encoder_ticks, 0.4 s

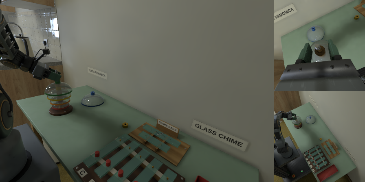R joints -68 21 113 -69 68 -50, 366 329 209, 82 -28 -50, -33 -94 0, 49. Torso joints 449. Camera 84 -444 439, 73 58 -36, 64 -76 8
1271,2287,3338,1262,2820,1477,49,449

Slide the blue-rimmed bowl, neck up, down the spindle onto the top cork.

1227,2271,3339,1294,2855,1475,46,449
